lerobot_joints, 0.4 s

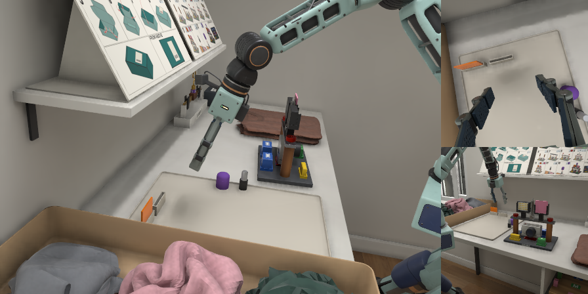R joints -8 37 33 92 -35 39 30, 573 318 157, 31 16 -94, 45 -89 0, 81. Torso joints 337. Base. Camera 81 995 530, 50 -78 -38, -82 -57 9
{"j1.pos": -7.8, "j2.pos": 37.4, "j3.pos": 33.0, "j4.pos": 92.1, "j5.pos": -35.0, "j6.pos": 38.9, "j7.pos": 29.6, "grip.pos": 59, "t1.pos": 337.1, "forward.pos": 0.0, "left.pos": 0.0, "turn_left.pos": 0.0}

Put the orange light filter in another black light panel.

{"j1.pos": -20.7, "j2.pos": 49.0, "j3.pos": 30.3, "j4.pos": 75.3, "j5.pos": -38.9, "j6.pos": 45.0, "j7.pos": 36.1, "grip.pos": 59, "t1.pos": 336.8, "forward.pos": -0.1, "left.pos": 0.0, "turn_left.pos": 0.0}
